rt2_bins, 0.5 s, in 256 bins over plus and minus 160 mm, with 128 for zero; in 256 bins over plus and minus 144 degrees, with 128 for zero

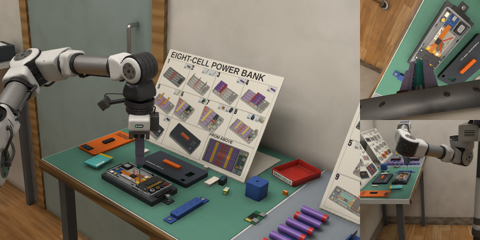R 593 -34 959, 0 0 -100, 48 88 0, 14. Base. Camera 132 -912 1466, 51 77 -38, 84 -53 3

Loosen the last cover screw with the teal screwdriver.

0 130 122 128 128 128 72 255 128 128 128
